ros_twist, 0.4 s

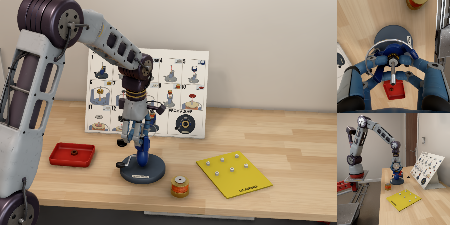R 768 -238 110, 0 1 -100, -98 21 0, 20, tips 19 -18 131, 18 17 131, -18 10 128, -18 -9 128. Camera -517 -414 952, 87 5 -50, 7 -100 1

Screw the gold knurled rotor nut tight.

twist: {linear: {x: 0.002, y: -0.001, z: 0.000}, angular: {x: -0.01, y: -0.01, z: -0.14}}
gripper: {position: 0.023}
thumb: {thumb_x: 0.000, thumb_y: -0.012, thumb_z: 0.004}
index: {index_x: 0.000, index_y: 0.020, index_z: 0.006}
middle: {middle_x: 0.000, middle_y: 0.010, middle_z: 0.004}
ring: {ring_x: 0.000, ring_y: -0.011, ring_z: 0.004}
